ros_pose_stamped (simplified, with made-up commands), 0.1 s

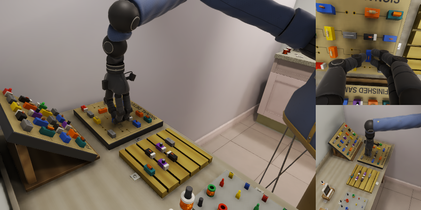R 849 -1 840, 1 0 -100, -74 68 0, 9, tips 0 -15 175, 15 16 177, -15 16 177. Base. Camera 666 664 1261, 4 -88 -47, -99 -8 7
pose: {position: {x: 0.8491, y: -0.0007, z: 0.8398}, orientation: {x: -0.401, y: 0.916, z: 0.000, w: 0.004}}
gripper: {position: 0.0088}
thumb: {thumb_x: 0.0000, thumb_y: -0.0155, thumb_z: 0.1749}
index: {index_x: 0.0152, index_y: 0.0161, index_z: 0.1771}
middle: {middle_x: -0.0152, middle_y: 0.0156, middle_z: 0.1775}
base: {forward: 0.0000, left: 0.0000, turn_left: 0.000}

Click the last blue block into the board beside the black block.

pose: {position: {x: 0.8494, y: -0.0002, z: 0.8346}, orientation: {x: -0.401, y: 0.916, z: 0.000, w: 0.004}}
gripper: {position: 0.0000}
thumb: {thumb_x: 0.0000, thumb_y: 0.0204, thumb_z: 0.1524}
index: {index_x: 0.0152, index_y: -0.0131, index_z: 0.1627}
middle: {middle_x: -0.0152, middle_y: -0.0148, middle_z: 0.1622}
